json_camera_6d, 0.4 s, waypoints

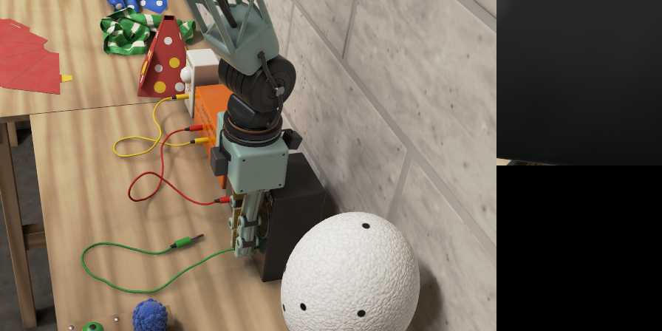R -9 131 1216, -6 78 63, 30 61 -73, 12. Camera 912, 9 -78 -62
{"arm": {"position": [-0.009, 0.131, 1.216], "rotation": [0.952, -0.141, 0.272, 0.299, 0.615, -0.730], "gripper": 0.012}}

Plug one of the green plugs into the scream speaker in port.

{"arm": {"position": [-0.006, 0.130, 1.217], "rotation": [0.953, -0.149, 0.265, 0.299, 0.614, -0.731], "gripper": 0.000}}
